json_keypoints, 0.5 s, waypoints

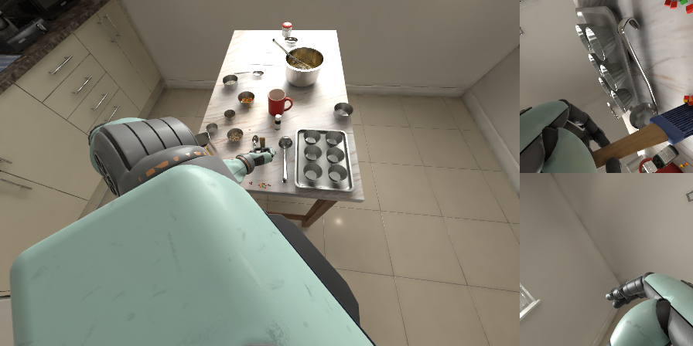R 495 54 1396, 50 83 -25, 85 -53 -8, 81, tips 13 -10 103, 18 89 104, 3 90 105. L 281 347 914, 59 71 -38, -76 65 5, 5, tips 15 -26 90, 15 -50 91, 5 -37 54. Head 52 60. Camera 64 53 1416, 25 39 -89, 78 -62 -5
{"right": {"points": [435.4, -45.6, 1426.2, 452.5, 80.6, 1399.7, 537.5, 27.4, 1392.0], "thumb": [12.6, -10.3, 103.3], "index": [17.8, 89.0, 104.3], "middle": [3.4, 89.6, 105.3]}, "left": {"points": [210.1, 261.0, 958.7, 271.4, 355.0, 914.2, 290.6, 338.4, 913.0], "thumb": [14.8, -25.8, 90.5], "index": [15.1, -50.4, 91.3], "middle": [5.2, -37.3, 53.6]}, "head": [0.900, 1.052]}

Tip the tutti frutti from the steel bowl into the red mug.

{"right": {"points": [435.8, -45.6, 1425.9, 452.9, 80.7, 1399.4, 537.9, 27.4, 1391.6]}, "left": {"points": [171.9, 222.3, 957.6, 237.1, 313.2, 913.0, 252.0, 299.8, 912.0], "thumb": [15.8, -29.8, 88.5], "index": [15.7, -46.2, 89.2], "middle": [5.1, -37.3, 53.8]}, "head": [0.899, 1.050]}
